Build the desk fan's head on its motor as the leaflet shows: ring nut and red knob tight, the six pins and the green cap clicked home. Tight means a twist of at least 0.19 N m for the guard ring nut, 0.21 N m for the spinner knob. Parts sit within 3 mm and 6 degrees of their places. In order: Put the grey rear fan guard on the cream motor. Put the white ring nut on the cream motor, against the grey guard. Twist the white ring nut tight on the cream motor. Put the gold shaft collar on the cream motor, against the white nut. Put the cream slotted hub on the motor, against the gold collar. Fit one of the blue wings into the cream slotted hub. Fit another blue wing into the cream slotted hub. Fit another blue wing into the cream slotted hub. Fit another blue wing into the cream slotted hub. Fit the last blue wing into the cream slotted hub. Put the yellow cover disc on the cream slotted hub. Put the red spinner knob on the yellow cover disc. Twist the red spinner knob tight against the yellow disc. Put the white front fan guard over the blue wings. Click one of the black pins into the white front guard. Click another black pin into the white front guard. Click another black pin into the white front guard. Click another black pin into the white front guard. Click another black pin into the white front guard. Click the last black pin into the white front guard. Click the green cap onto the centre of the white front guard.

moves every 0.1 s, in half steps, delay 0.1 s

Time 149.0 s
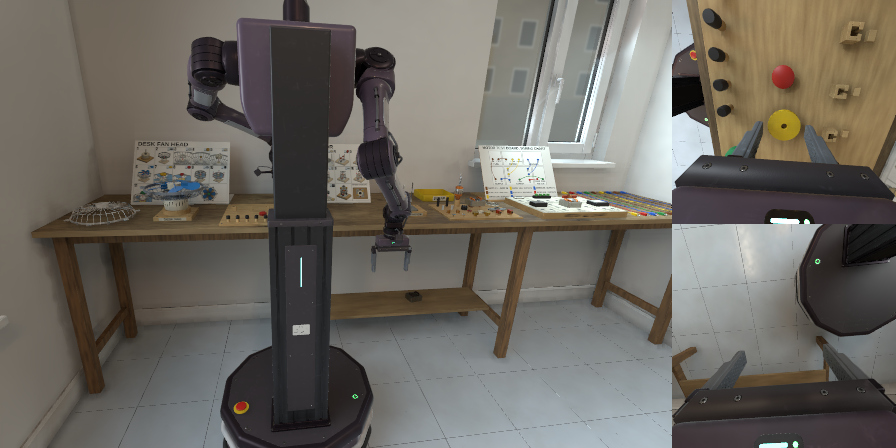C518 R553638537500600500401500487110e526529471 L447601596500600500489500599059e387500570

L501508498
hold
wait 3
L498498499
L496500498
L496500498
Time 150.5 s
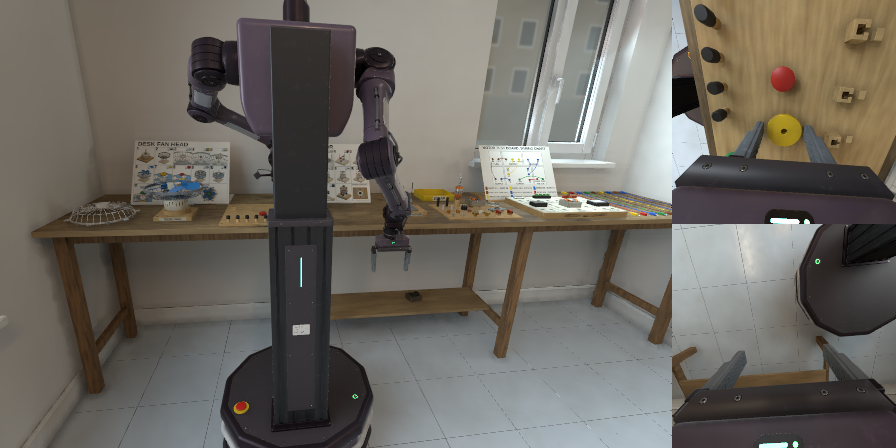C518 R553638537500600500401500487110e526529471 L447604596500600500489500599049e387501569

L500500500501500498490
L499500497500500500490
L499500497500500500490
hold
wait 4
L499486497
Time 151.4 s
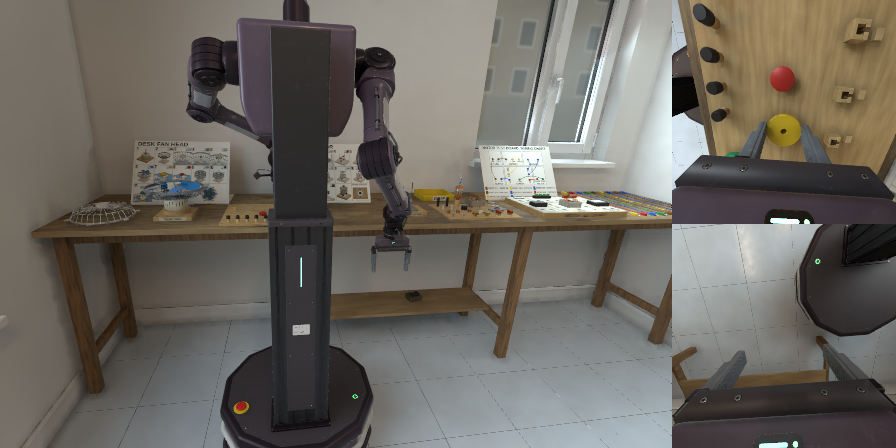C518 R553638537500600500401500487110e526529471 L447604596501600500489500599048e386502569

L499470497
L500454500
L496446498
L482456497
L461472495
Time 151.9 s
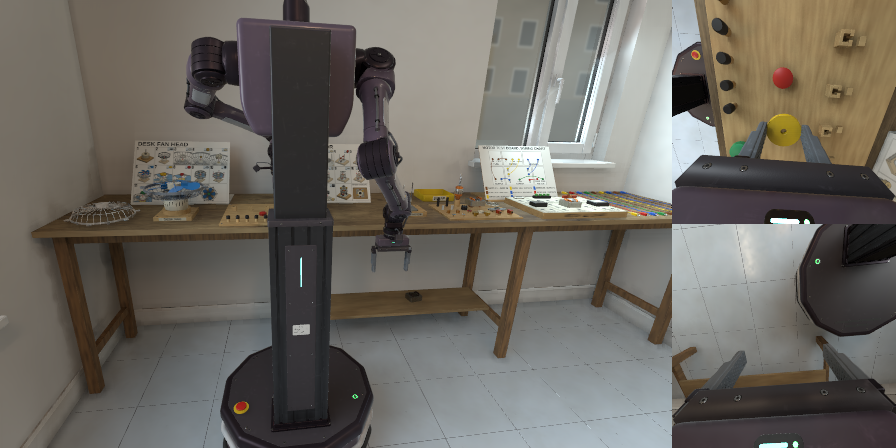C518 R553638537500600500401500487110e526529471 L447595596501600500489500599048e384498569

L431474495e448470479
L407470494e432464466
L393468493
L387466490
L388464493
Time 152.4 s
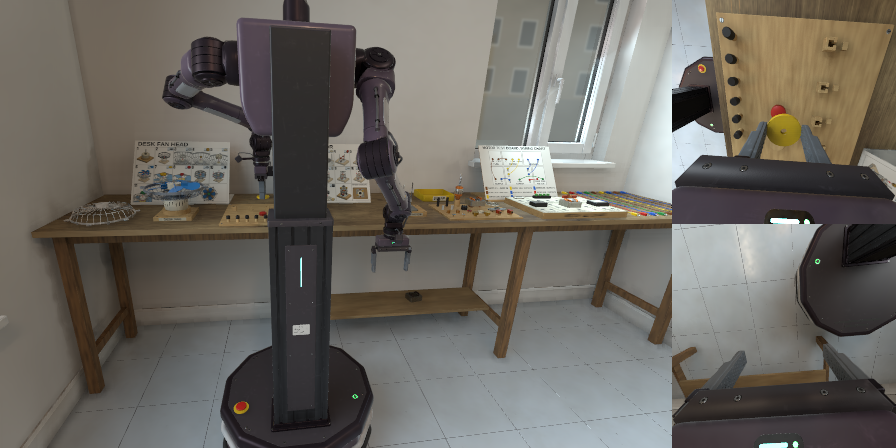C518 R553638537500600500401500487110e526529471 L427587595501600500489500599048e368490561

L389466491
L389466491
L389466491
L388466493
L388466493501500503500e469472440
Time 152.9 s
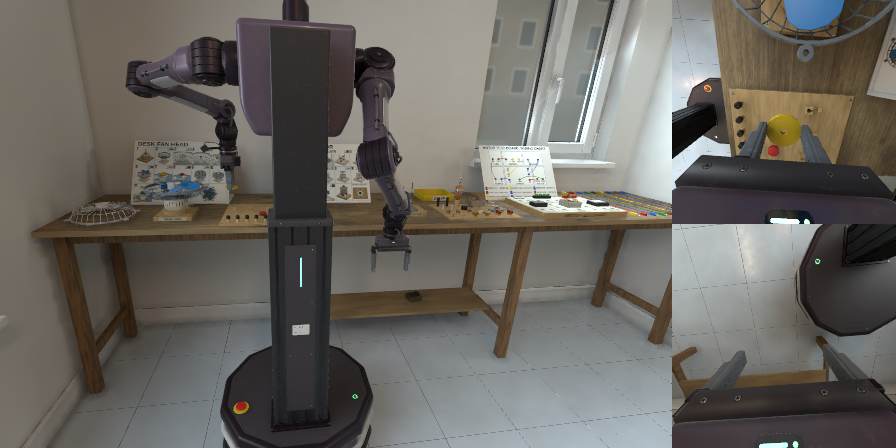C518 R553638536500600500401500487110e526529471 L393576593501600500489500599048e348481538

L388470493e475476444
L386474492e480482449
L387480490
L389482491
L403486493
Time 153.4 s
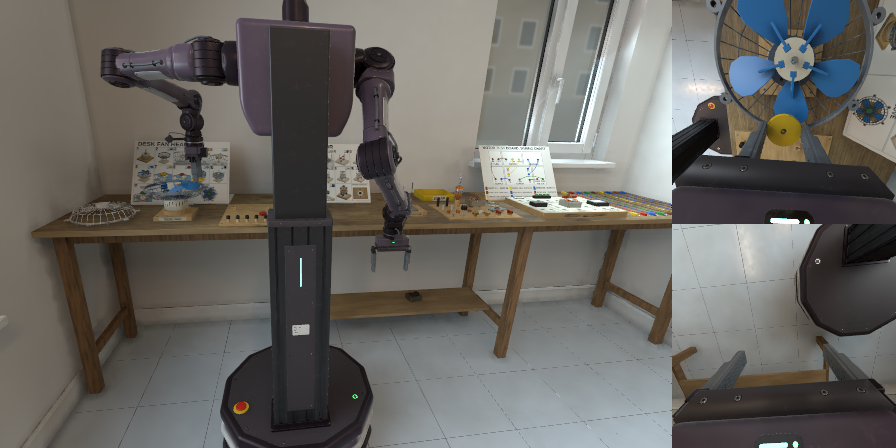C518 R553638537500600500401500487110e526529471 L361570592500600500490500599048e343476524

L422490496
L445494497
L465500496
L482504497
L494506498
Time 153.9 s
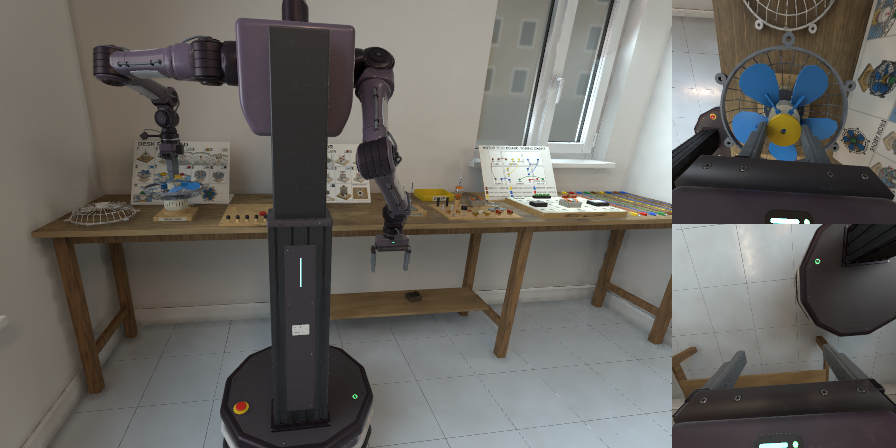C518 R553638536500600500401500487110e526529471 L344568591500600500490500599048e342476521

hold
hold
hold
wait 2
L505498498
hold
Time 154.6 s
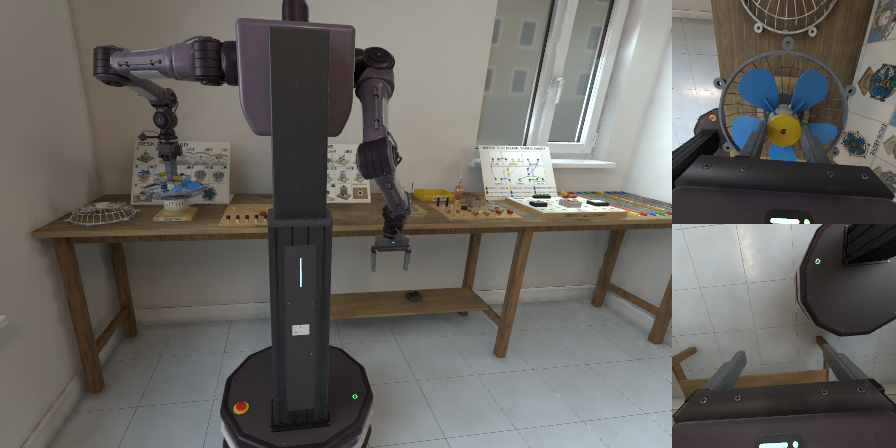C518 R553638537500600500401500487110e526529471 L344570591500600500489500599048e342476522

hold
hold
L503500499
L503502499
L503504499
L503504499
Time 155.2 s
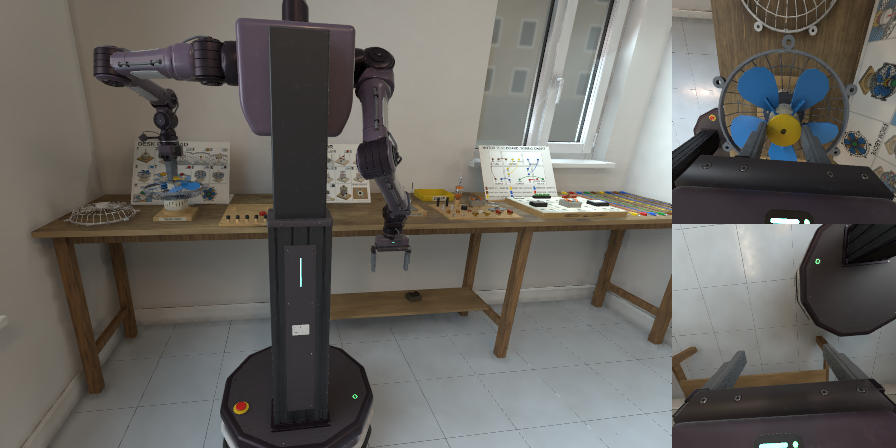C518 R553638536500600500401500487110e526529471 L344570591500600500489500599048e342476522

L503502499
L503502499
L503504499
L503506499
L501508498
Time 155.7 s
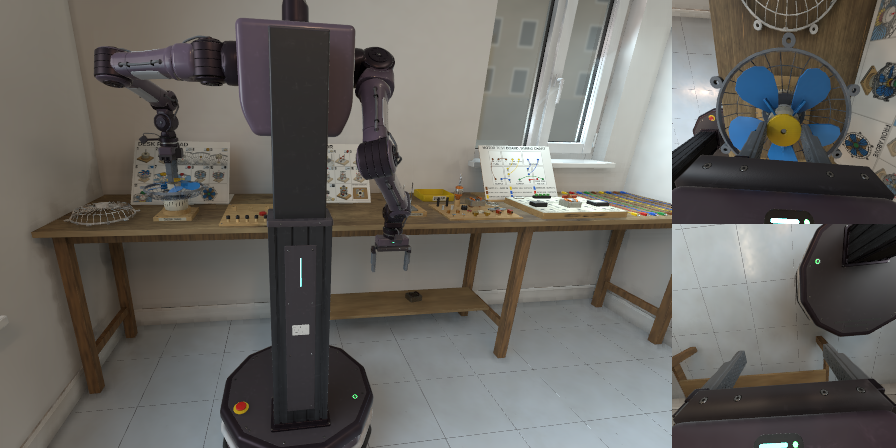C518 R553638536500600500401500487110e526529471 L344572591500600500489500599048e343477522

L501508498
L503508497
L503504497
hold
L503500499
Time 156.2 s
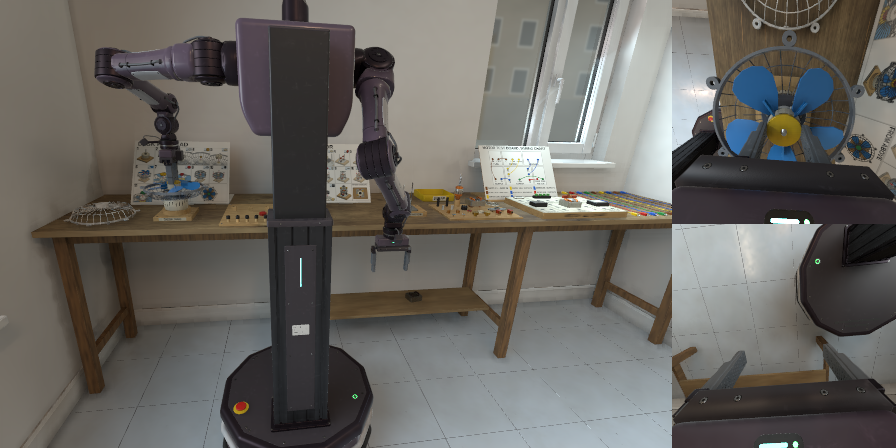C518 R553638537500600500401500487110e526529471 L344574591500600500489500599048e343477523

hold
hold
L503500499500500500514
L503500499500500500507
hold
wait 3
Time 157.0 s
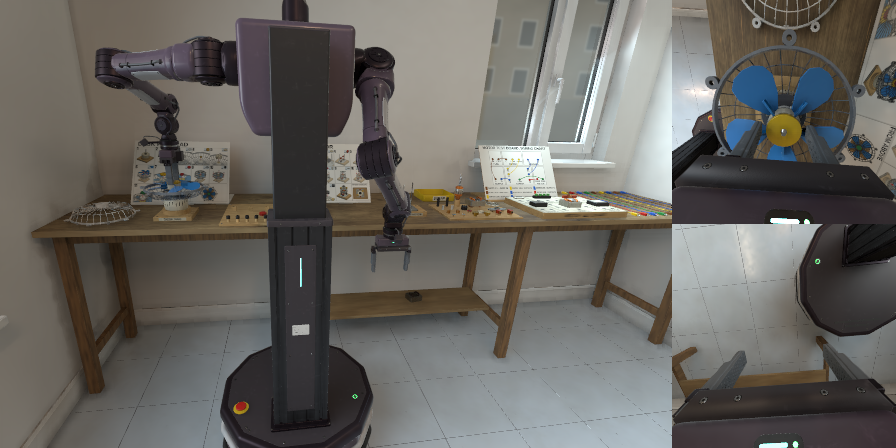C518 R553638537500600500401500487110e526529471 L344574591500600500489500599056e343477523

hold
hold
L501490498
L503478499
L513472499500496500500
L533476498500488500500
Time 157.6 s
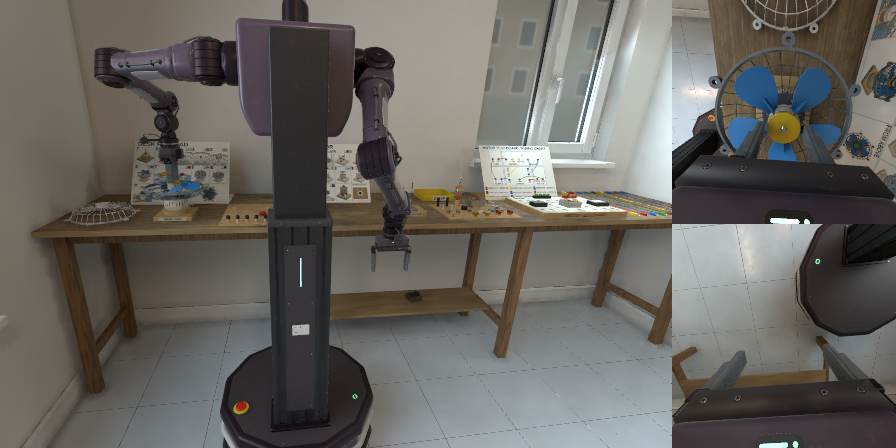C518 R553638537500600500401500487110e526529471 L344572591500600500489500599055e343477522

L561484499500478500500
L588496502500466500500e503496519
L605506502500458500486
L614512501500456500500
L617520500498454499500
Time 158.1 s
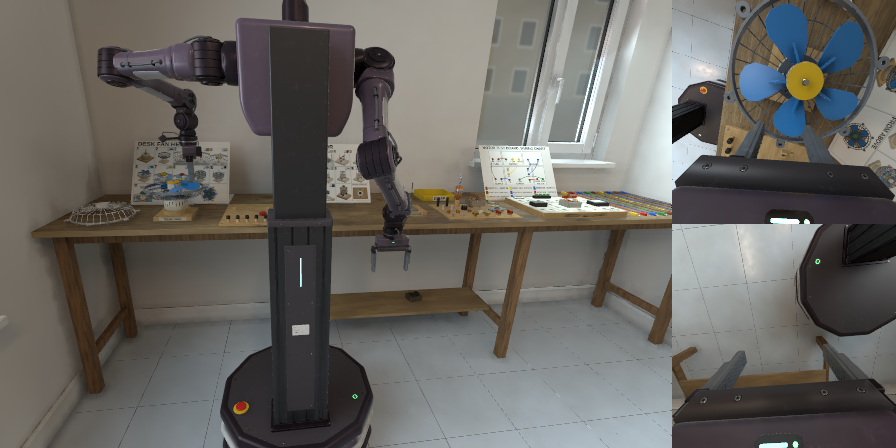C518 R553638536500600500401500487110e526529471 L365570592500600500461500592055e343476525

L615528500500454500500
L610534500500456500500
L608540501501456498500
L608544501501456498500e540532566
L608546499500458500500e544534566
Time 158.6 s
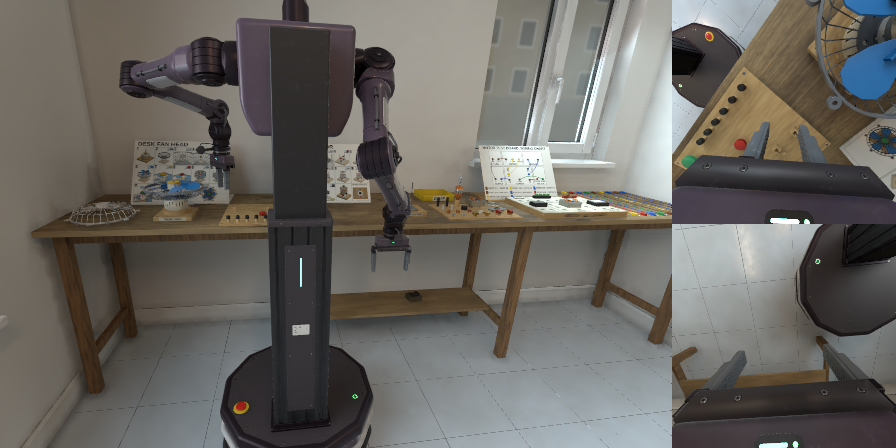C518 R553638537500600500401500487110e526529471 L398581592500600500424500565041e352485543

L608546501500458500500e551540564
L605544502500458500500
L595538500500462500500
L578532500503468499500
L557528498503476499500
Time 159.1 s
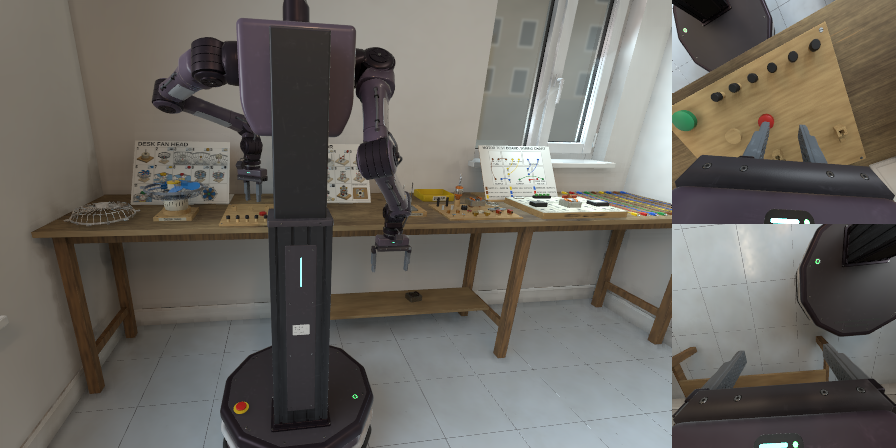C518 R553638537500600500401500487110e526529471 L423592592500600500407500536041e364494556

L538524498500486500500
L520518499500492500500
L506512500
L501506498
hold
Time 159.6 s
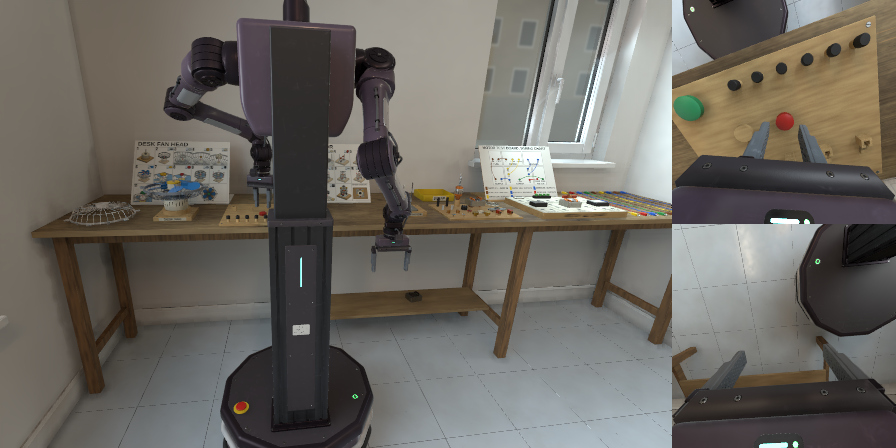C518 R553638537500600500401500487110e526529471 L430597593500600500404500526041e371500560

hold
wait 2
L500500500
L498500499
hold
hold
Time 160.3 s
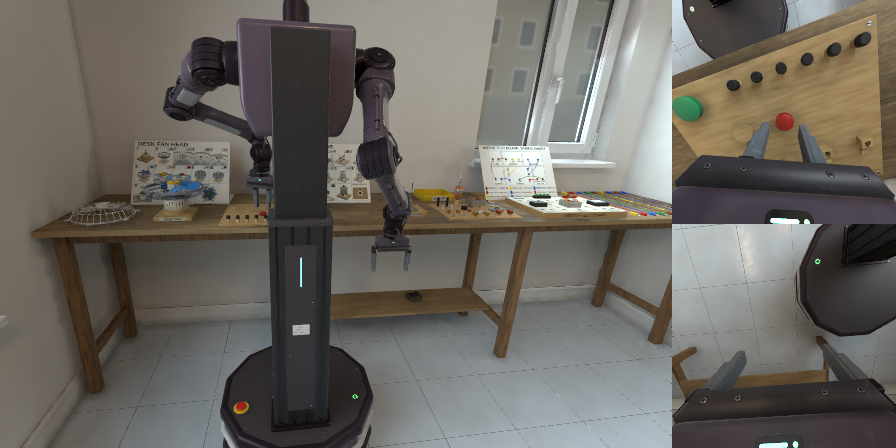C518 R553638537500600500401500487110e526529471 L430598593500600500404500526041e371500560

hold
L498510499
L498522499
L499530497
L501530498
L501520498
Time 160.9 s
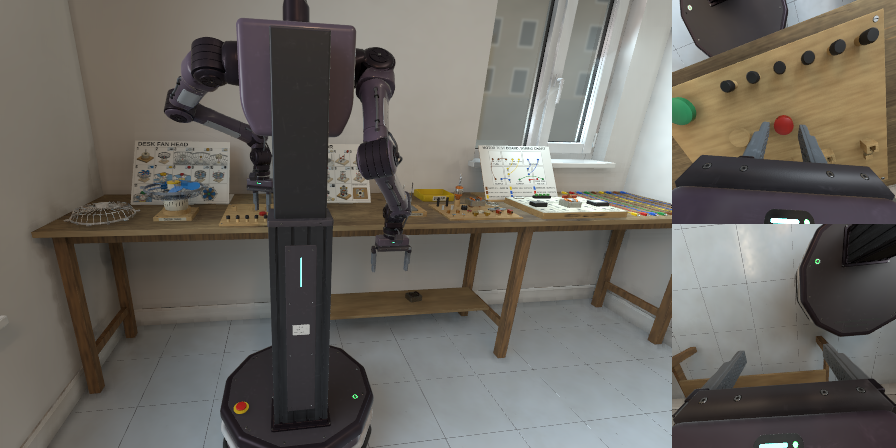C518 R553638537500600500401500487110e526529471 L430602593500600500404500526041e372502559

L500510500
hold
hold
hold
L499498497500500500460
hold
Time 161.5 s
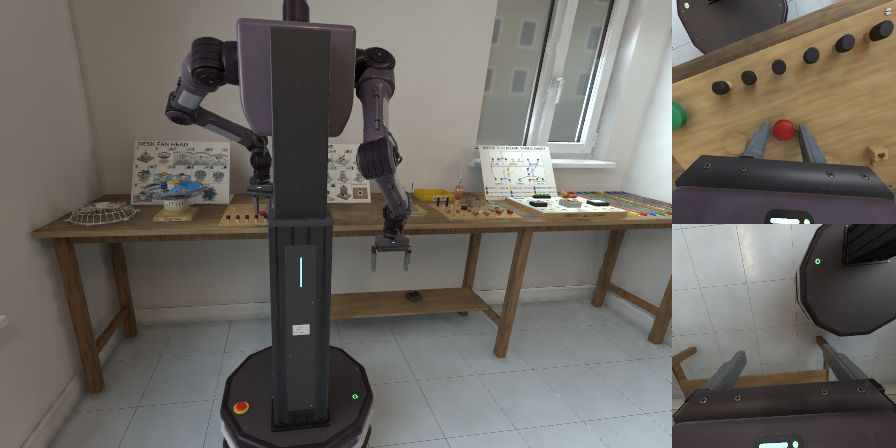C518 R553638537500600500401500487110e526529471 L430605593500600500404500526041e372503559

hold
hold
hold
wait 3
L501486498e498488504
L501470498e494482504
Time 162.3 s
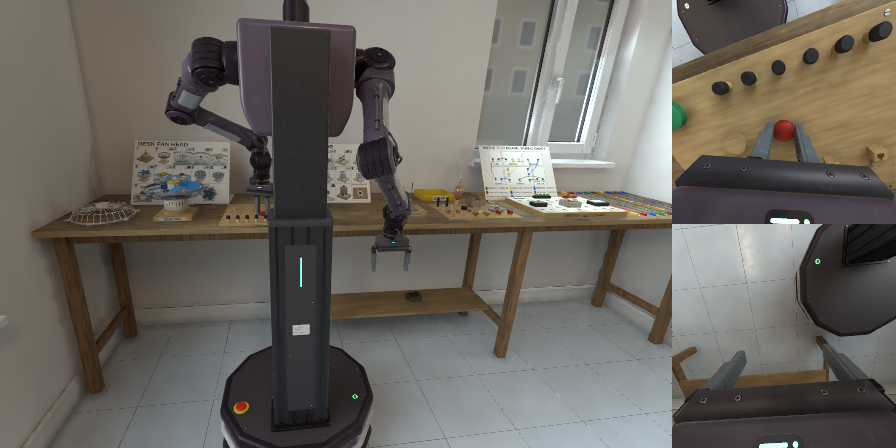C518 R553638537500600500401500487110e526529471 L430605593500600500404500526029e372502560

L501448498e488476504
L499436497e486472503
L490444498500496500500
L477462497500490500500
L451470497500478500500
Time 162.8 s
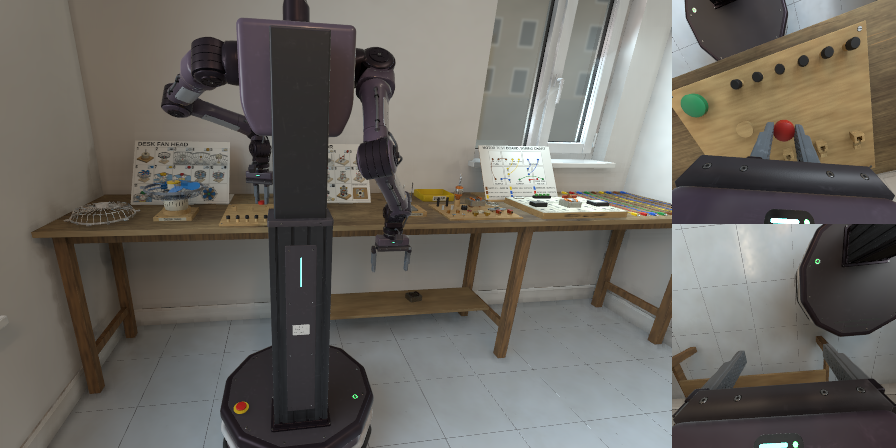C518 R553638536500600500401500487110e526529471 L429592592500600500403500525029e369497559

L427470498498468499500
L406466496498460499500
L392462495500454500500
L388460495500450500500
L387460497500450500500e455464436
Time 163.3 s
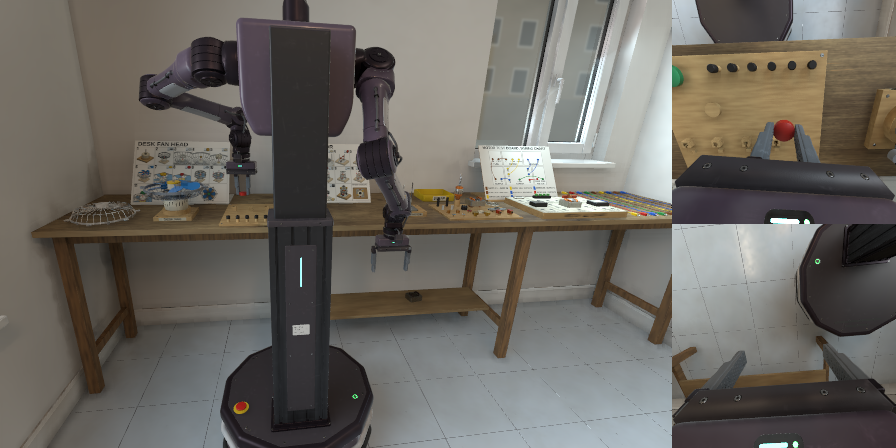C518 R553638537500600500401500487110e526529471 L408583592500600500400500494029e355491547

L389458496500452500500
L389460496499452502500
L389464496499450502500
L388468495500450500500
L387474497500450500500
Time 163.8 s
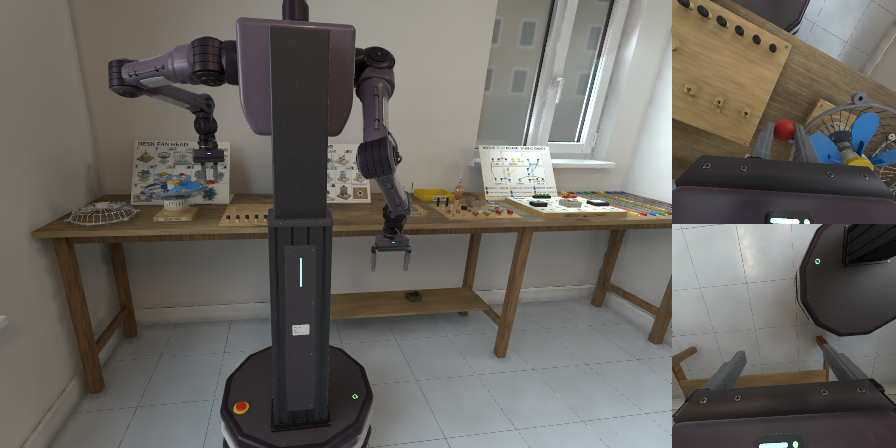C518 R553638536500600500401500487110e526529471 L377573591500600500414500449029e345483529

L389480496499452502500
L406484496499458502500
L425488497502466501500
L447494498502476501500
L467500497499484502500
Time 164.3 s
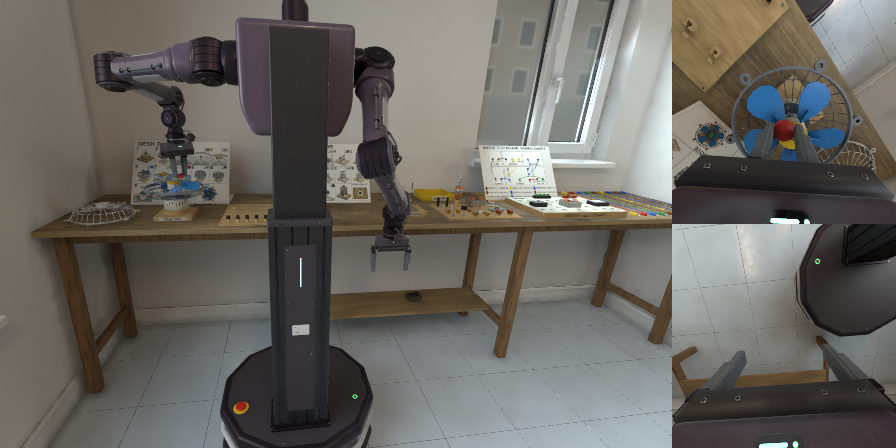C518 R553638537500600500401500487110e526529471 L349568591501600500442500418029e343480521

L484504498499492502500
L496506498
L501504498
hold
hold
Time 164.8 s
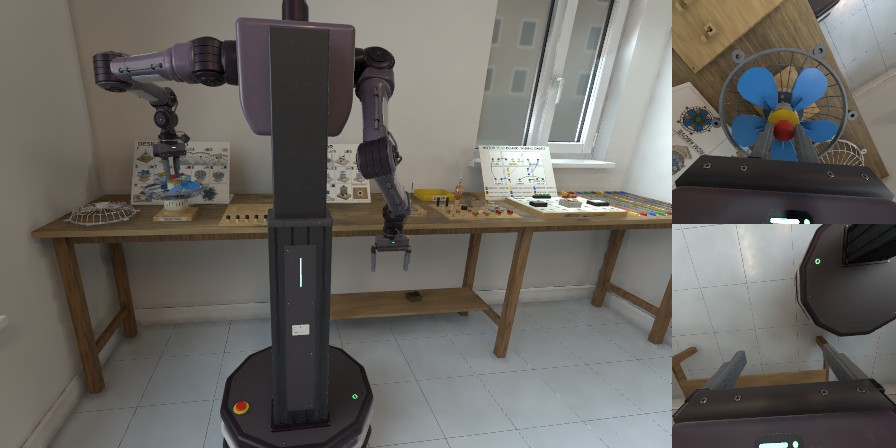C518 R553638537500600500401500487110e527529471 L344569591500600500449500414029e343480521

hold
L503498499
L504498500
hold
hold
L503498497
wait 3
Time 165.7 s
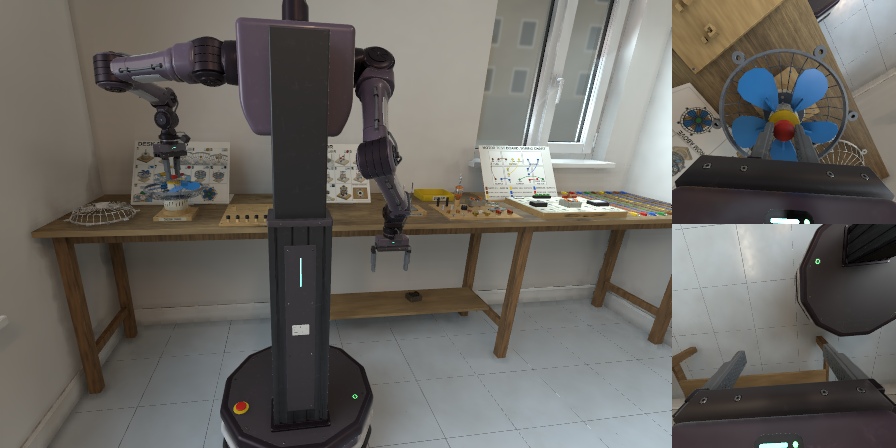C518 R553638536500600500401500487110e527529471 L345569591500600500449500414029e343480521

L503500499500498500500
L503502499
L501504498
L501502498
L503502499
L503502499
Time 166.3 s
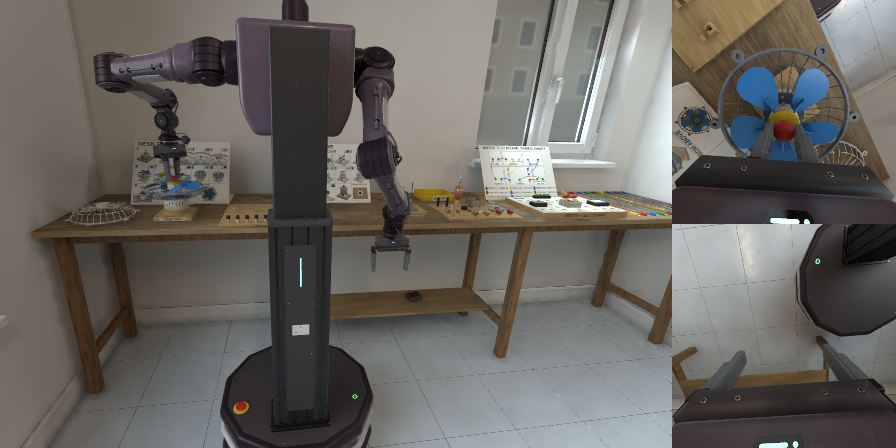C518 R553638537500600500401500487110e526529471 L344570591500600500449500414029e343481521

hold
hold
hold
L503500497500548500500e499490502
L503500497500596500500
L503500497500612500500
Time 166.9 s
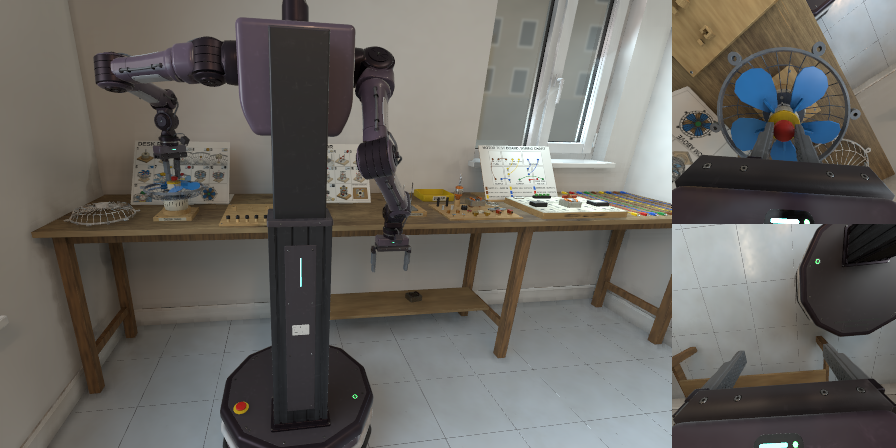C518 R553638537500600500401500487110e526529471 L344571591500600500430500429029e343479521

L503500497500612500500
L503500499500612500500
L503500499500614500500
L503500499500614500500
L503500499500614500500
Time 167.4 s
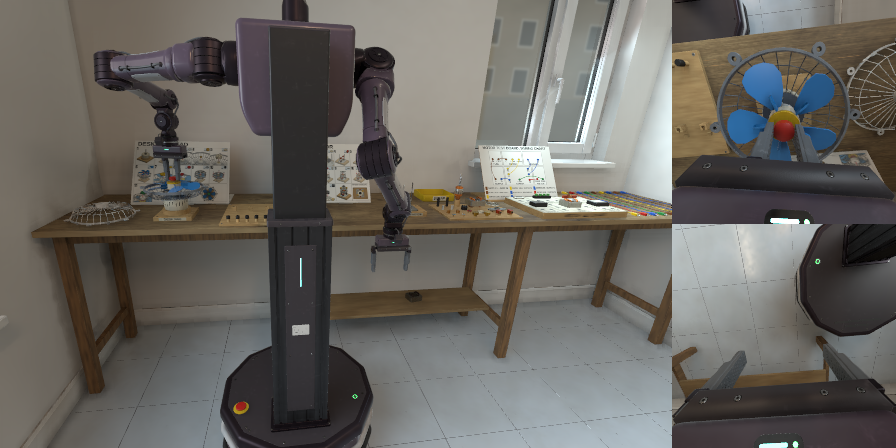C518 R553638536500600500401500487110e526529471 L344571591500600500401500516029e343479521

L503500499500614500500e500494504
L503500499500614500500
L503500499500612500500
L503500499500612500500
L503500499500612500500
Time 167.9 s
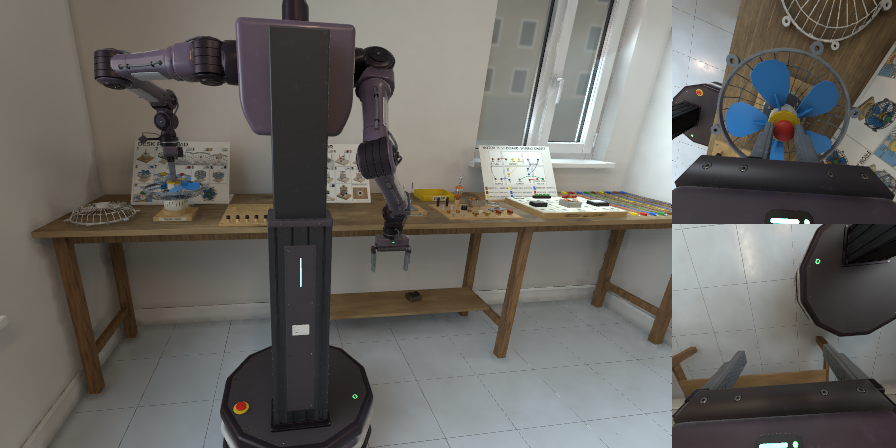C518 R553638536500600500401500487110e527529471 L344571591500600500477500597029e343478522

L503500499500614500500e500490506
L503500499500614500500
L503500499500612500500
L503500499500612500500
L503500499500612500500
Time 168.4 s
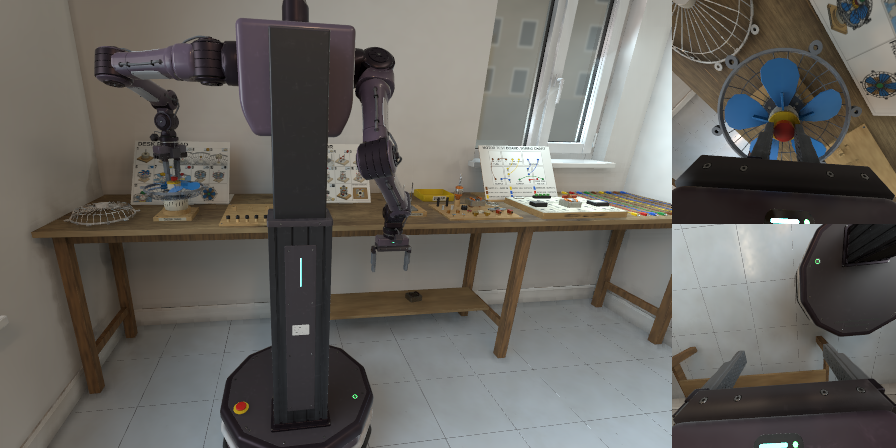C518 R553638536500600500401500487110e526529471 L344571591500600500574500567029e343476523

L503500499500614500500
L503500497500614500500
L503500497500612500500
L503500497500612500500e500492506
L503500497500614500500
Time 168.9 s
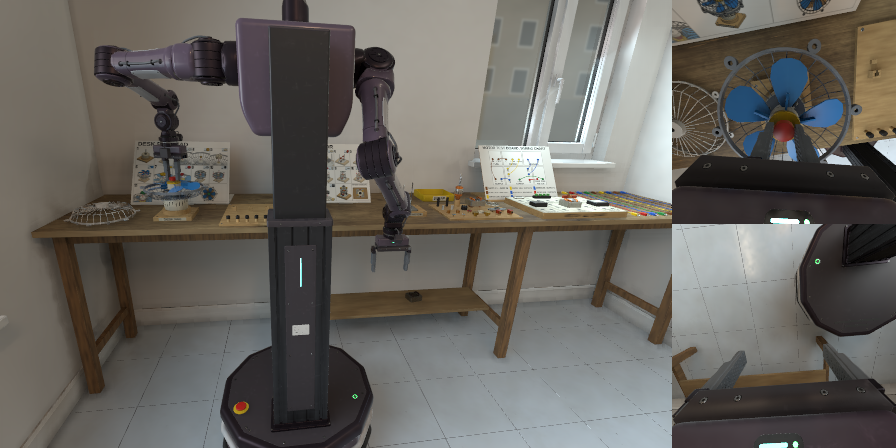C518 R553638536500600500401500487110e526529471 L344571591500600500597500477029e343476523

L503500497500612500500
L503500497500612500500
L503500497500604500514
L503500497500566500509
L503500497500524500500
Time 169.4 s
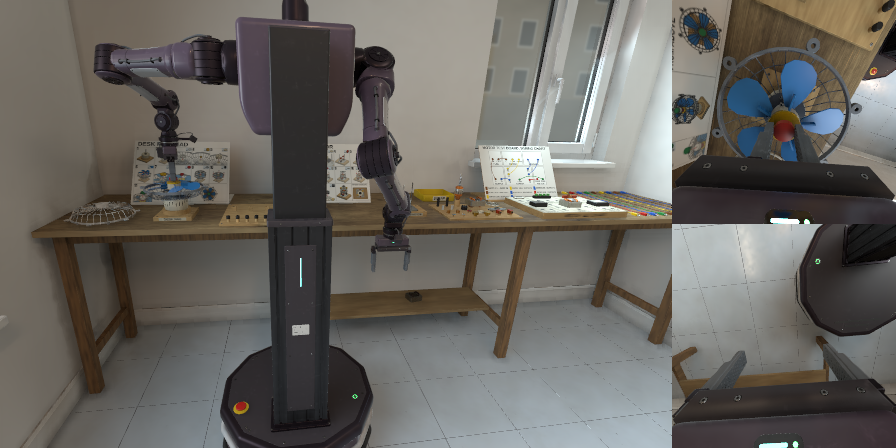C518 R553638537500600500401500487110e527529471 L344571591500600500529500404029e343475523

hold
hold
hold
L500496500500492500500
L500496500500454500500
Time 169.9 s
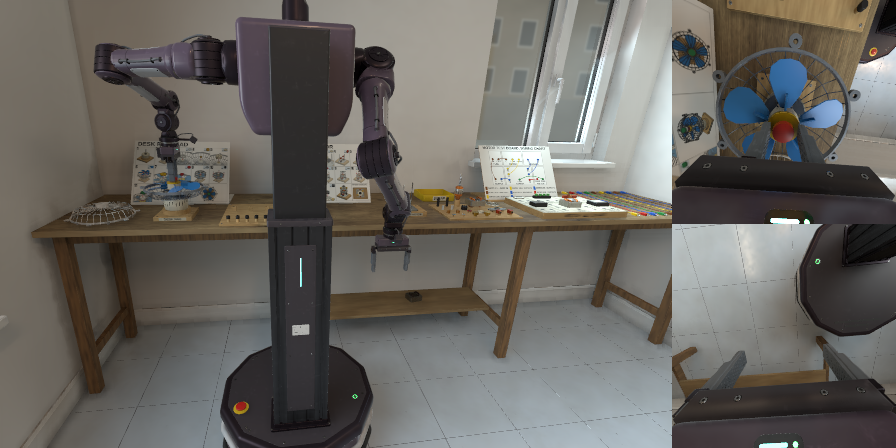C518 R553638536500600500401500487110e527529471 L345571591500600500519500402038e343475523

L503498499500414500500e499498502
L501498498500396500500
L503496499502392501500
L502498496500392500500
L501498498500392500500
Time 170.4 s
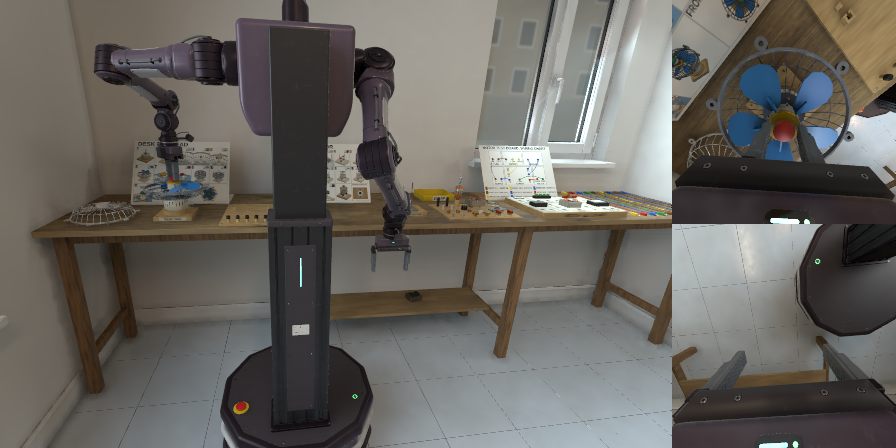C518 R553638537500600500401500487110e526529471 L344571591500600500580500441038e343475523

L503498499499392502500
L503498499499392502500
L503498499500392500500e500500500
L503498499500392500500
L503498499500392500500
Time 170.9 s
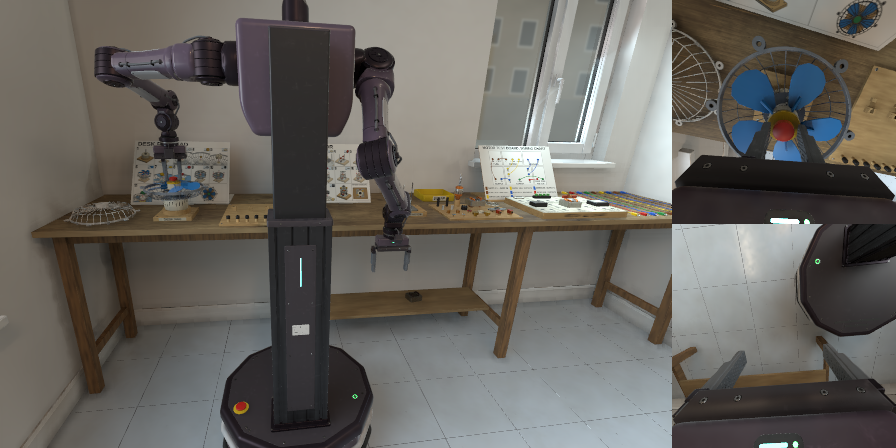C518 R553638537500600500401500487110e526529471 L344571591500600500592500538038e343476522

L501498498500392500500
L501498498500392500500
L503498499500392500500
L503498499499392502500e501500503
L502498496499394502500
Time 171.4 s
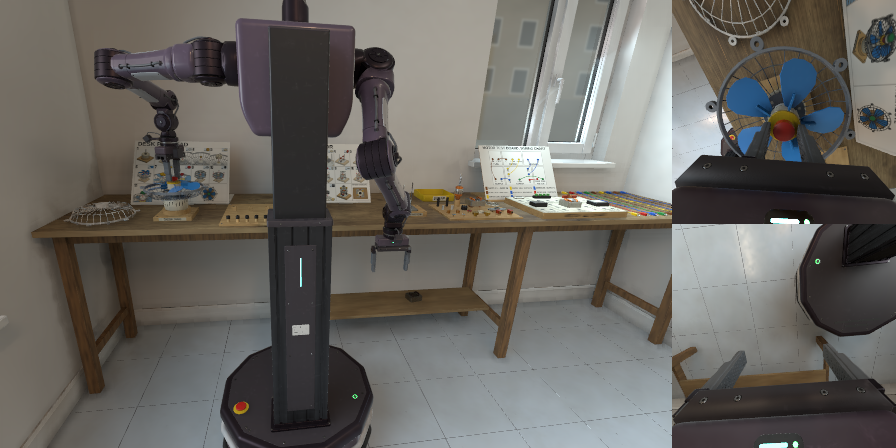C518 R553638536500600500401500487110e526529471 L344571591501600500515500599038e343478522

L503498499500394500500
L503498499500392500500
L503498499500392500500
L503498499500392500500
L501498498500392500500e500500500
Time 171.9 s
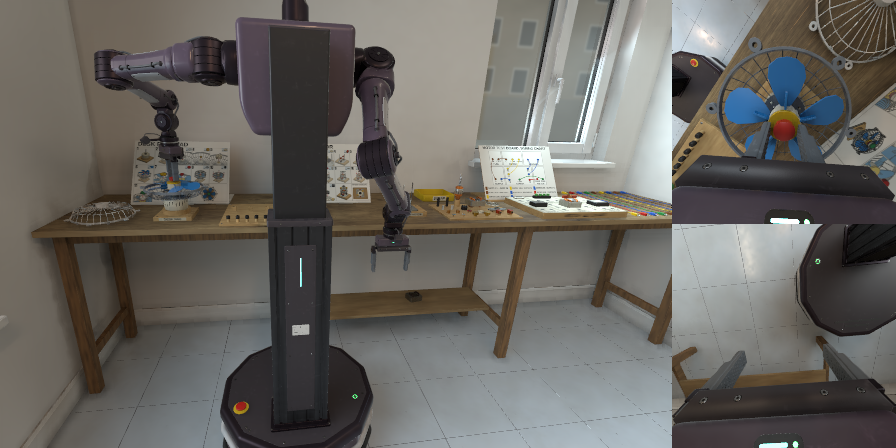C518 R553638537500600500401500487110e527529471 L344571591500600500424500565038e343479522

L501498498500392500500
L503498499500392500500
L503498497500392500500
L503498499500394500500
L501498498500400500462
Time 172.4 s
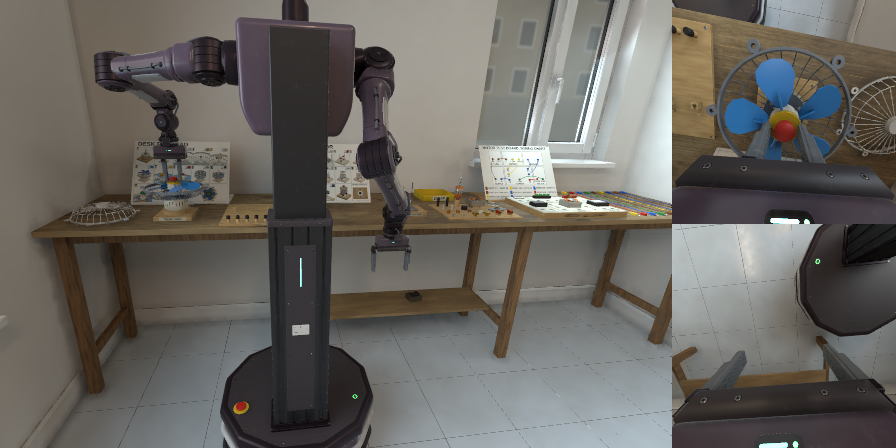C518 R553638537500600500401500487110e527529471 L344571591500600500409500459038e343480521

L503498499500438500500
L503498497500478500500
hold
hold
hold
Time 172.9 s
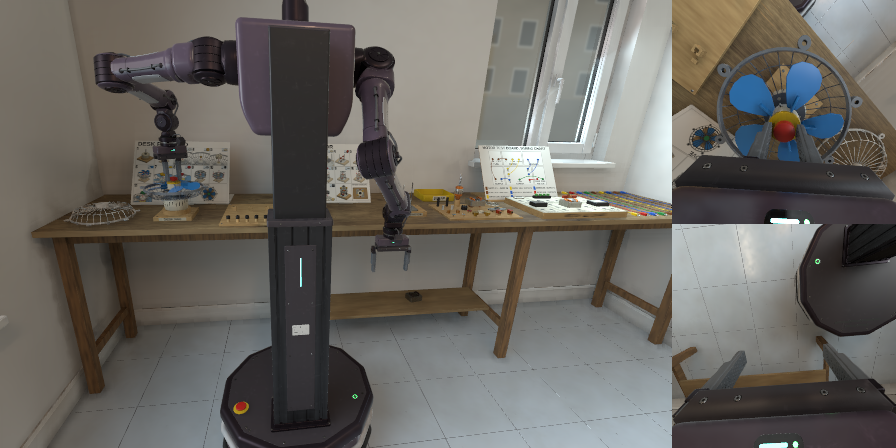C518 R553638536500600500401500487110e527529471 L344571591500600500431500428030e343481521

hold
hold
L503498499500546500500e500490506
L503498499500592500500
L503498499500606500500
L503498499500606500500
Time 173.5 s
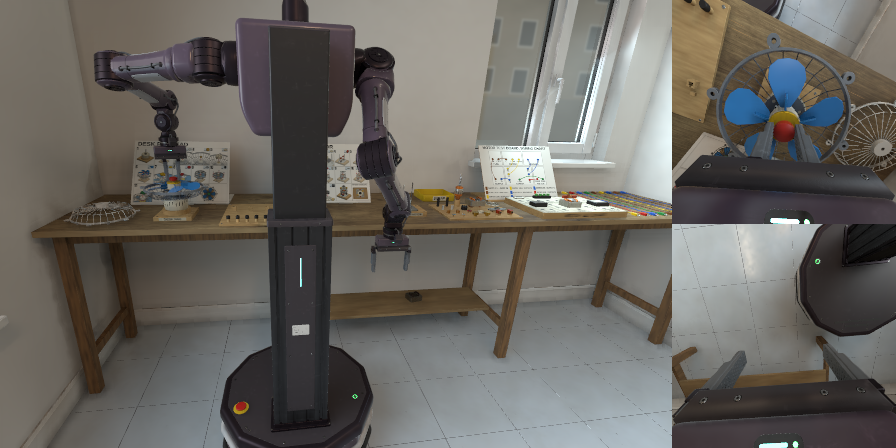C518 R553638537500600500401500487110e526529471 L344571591500600500406500465029e343479522

L503498499500608500500
L503498499500608500500
L503498499500608500500
L504498500501608498500
L504498500501608498500
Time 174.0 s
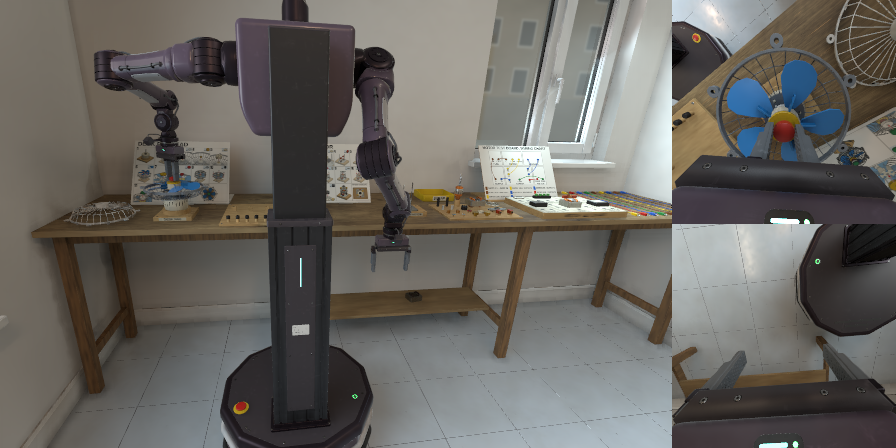C518 R553638536500600500401500487110e526529471 L344571591500600500421500561029e343479522

L504498500500608500500e500490504
L504498500500608500500
L504498500501608498500
L505498498500608500500
L505498498500608500500
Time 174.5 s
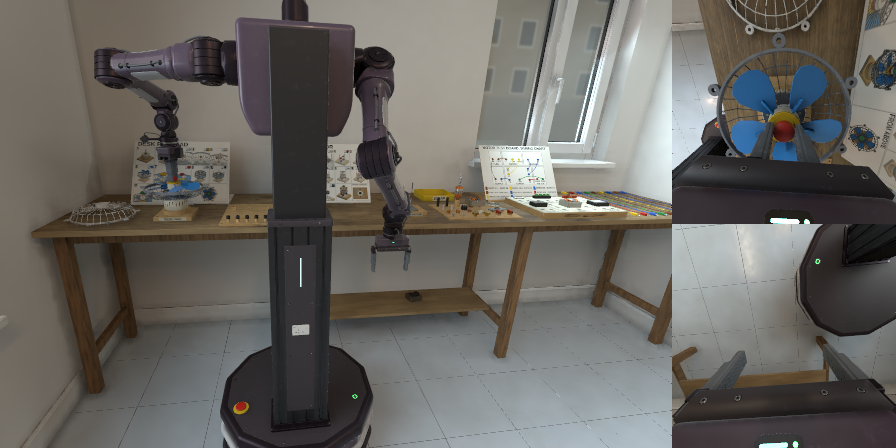C518 R553638536500600500401500487110e526529471 L344571591500600500511500599029e343478522

L505498498500608500500
L505498498500608500500
L503498497500608500500e500494506
L503498497498608499500
L503498497500608500500
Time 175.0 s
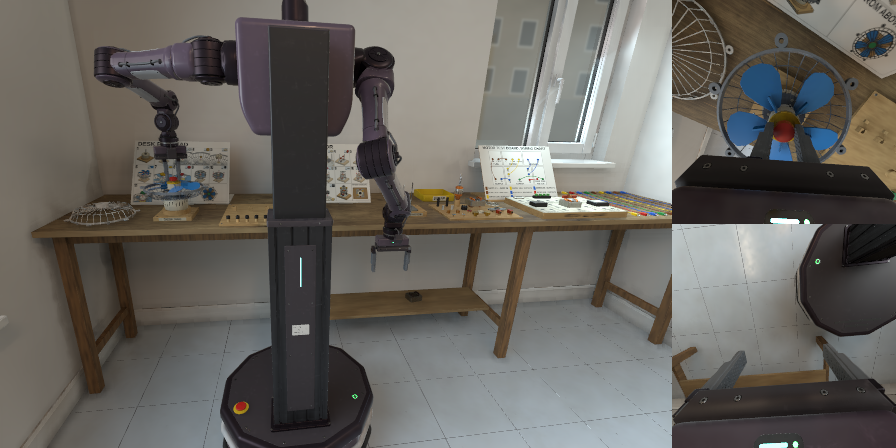C518 R553638536500600500401500487110e527529471 L344571591500600500590500543029e343477522

L503498497500608500500
L503498497500608500500
L503498497500608500500e500494506
L503498497500608500500
L503498497500608500500
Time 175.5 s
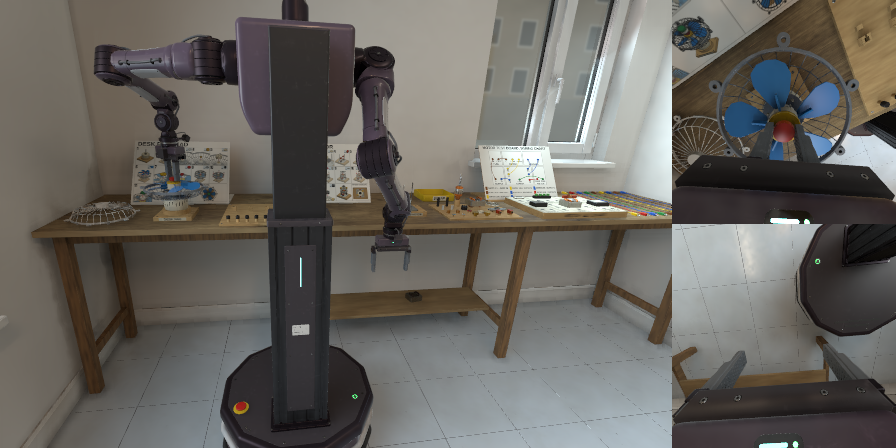C518 R553638537500600500401500487110e527529471 L344572591500600500583500445029e343475523

L503498497500608500500
L502498496500600500515
L501498498500562500509
L501498498500522500500
hold
